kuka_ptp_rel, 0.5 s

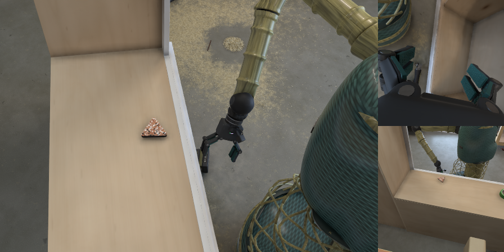R joints 96 27 39 126 33 21 0, 468 34 513, 0 53 -85, 75 55 35, 110. Torso joints 469. Camera 144 818 1846, 30 -51 -81, -82 -57 5

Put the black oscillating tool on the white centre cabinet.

PTP_REL {A1 -14.44, A2 3.95, A3 2.96, A4 -7.14, A5 -16.60, A6 10.14, A7 0.49}
GRIP(90.5)
SET_torso({t1 -1.0})
